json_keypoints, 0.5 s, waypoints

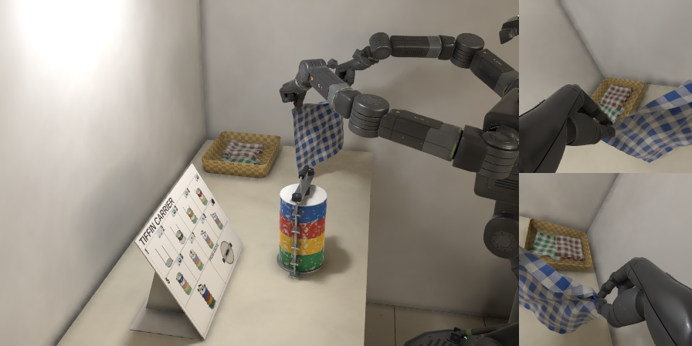R 661 -169 324, 12 8 -99, 98 -16 11, 0, tips 16 39 123, 20 53 124, 6 45 63, -11 43 56, -22 42 51. L 715 45 314, 9 -26 -96, -95 28 -16, 0, tips 15 -41 126, 17 -52 126, 6 -45 62, -11 -43 56, -22 -42 51. Base. Camera -251 1588 954, 53 -72 -44, -81 -59 0
{"right": {"points": [646.1, -178.8, 442.9, 650.9, -167.1, 323.2, 670.5, -170.3, 325.3], "thumb": [16.2, 39.0, 123.0], "index": [19.8, 53.2, 124.2], "middle": [6.5, 44.8, 62.6], "ring": [-10.5, 42.8, 56.2], "little": [-22.0, 42.0, 51.3]}, "left": {"points": [705.0, 75.7, 429.1, 705.9, 47.5, 312.0, 724.8, 41.9, 315.2], "thumb": [14.7, -40.7, 125.9], "index": [16.8, -52.2, 125.9], "middle": [6.4, -45.2, 62.3], "ring": [-10.5, -43.0, 55.7], "little": [-22.0, -41.8, 50.9]}, "base": [0.0, 0.0, 0.000]}

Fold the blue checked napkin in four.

{"right": {"points": [647.3, -179.5, 436.6, 651.6, -167.4, 316.8, 671.2, -171.1, 318.8], "thumb": [17.2, 55.5, 116.4], "index": [19.3, 37.3, 116.8], "middle": [6.4, 44.9, 62.6], "ring": [-10.7, 43.1, 56.0], "little": [-21.8, 41.8, 51.8]}, "left": {"points": [708.0, 72.0, 433.8, 709.1, 49.1, 315.6, 727.8, 42.8, 318.7], "thumb": [17.4, -68.0, 114.8], "index": [21.1, -26.9, 114.1], "middle": [6.4, -45.2, 62.7], "ring": [-10.3, -42.7, 55.8], "little": [-21.5, -41.4, 51.2]}, "base": [0.1, 0.0, 0.000]}
